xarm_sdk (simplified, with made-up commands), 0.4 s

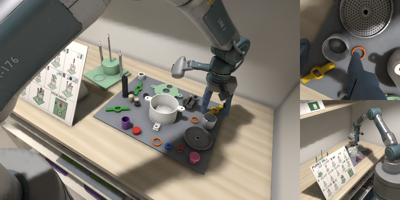R 627 -269 88, 0 0 -100, -34 94 0, 60. Base. Camera 113 -322 546, 64 36 -68, 54 -84 6
arm.set_servo_cartesian([626.8, -269.0, 87.7, -179.8, 0.2, -160.0])
arm.set_gripper_position(571)
base.move(0.0, 0.0, 0.0)

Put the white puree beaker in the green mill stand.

arm.set_servo_cartesian([627.2, -269.3, 71.9, -179.7, 0.3, -160.0])
base.move(0.1, -0.2, 0.0)
